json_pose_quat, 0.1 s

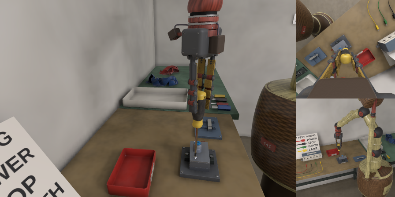R 527 55 226, -1 -1 -100, 86 50 -1, 31. Camera 753 448 412, -22 -91 -36, -97 25 -4
{"arm": {"position": [0.527, 0.055, 0.226], "rotation": [0.000, 0.498, 0.867, -0.006], "gripper": 0.031}}

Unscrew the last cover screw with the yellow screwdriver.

{"arm": {"position": [0.526, 0.055, 0.233], "rotation": [0.001, 0.510, 0.860, -0.003], "gripper": 0.000}}
